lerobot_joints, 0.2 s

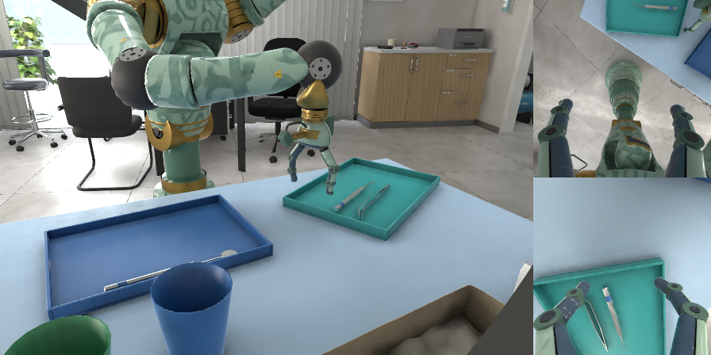R joints 71 31 -63 74 67 -98 -136, 483 -158 958, 0 0 -100, -99 13 0, 57, tips 0 -35 96, 0 34 97. L joints 128 26 -87 94 -56 104 -16, 336 38 1241, 0 0 -100, 0 -100 0, 83, tips 0 50 96, 0 -49 97. Torso joints 425. Camera 755 -636 1185, -55 74 -37, 80 60 1
{"right_j1.pos": 70.6, "right_j2.pos": 30.9, "right_j3.pos": -63.2, "right_j4.pos": 73.9, "right_j5.pos": 67.1, "right_j6.pos": -97.9, "right_j7.pos": -135.5, "right_grip.pos": 69, "right_thumb_x.pos": 0.0, "right_thumb_y.pos": -34.6, "right_thumb_z.pos": 96.5, "right_index_x.pos": 0.0, "right_index_y.pos": 33.8, "right_index_z.pos": 96.7, "left_j1.pos": 128.1, "left_j2.pos": 25.8, "left_j3.pos": -87.1, "left_j4.pos": 94.5, "left_j5.pos": -56.5, "left_j6.pos": 104.4, "left_j7.pos": -16.1, "left_grip.pos": 100, "left_thumb_x.pos": 0.0, "left_thumb_y.pos": 49.7, "left_thumb_z.pos": 96.4, "left_index_x.pos": 0.0, "left_index_y.pos": -49.3, "left_index_z.pos": 96.7, "t1.pos": 424.8}

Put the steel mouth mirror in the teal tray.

{"right_j1.pos": 67.9, "right_j2.pos": 39.8, "right_j3.pos": -60.9, "right_j4.pos": 79.6, "right_j5.pos": 68.7, "right_j6.pos": -97.9, "right_j7.pos": -135.5, "right_grip.pos": 70, "right_thumb_x.pos": 0.0, "right_thumb_y.pos": -34.8, "right_thumb_z.pos": 96.4, "right_index_x.pos": 0.0, "right_index_y.pos": 34.2, "right_index_z.pos": 96.7, "left_j1.pos": 128.1, "left_j2.pos": 25.8, "left_j3.pos": -87.1, "left_j4.pos": 94.5, "left_j5.pos": -56.5, "left_j6.pos": 104.4, "left_j7.pos": -16.1, "left_grip.pos": 100, "left_thumb_x.pos": 0.0, "left_thumb_y.pos": 49.7, "left_thumb_z.pos": 96.4, "left_index_x.pos": 0.0, "left_index_y.pos": -49.3, "left_index_z.pos": 96.7, "t1.pos": 424.9}
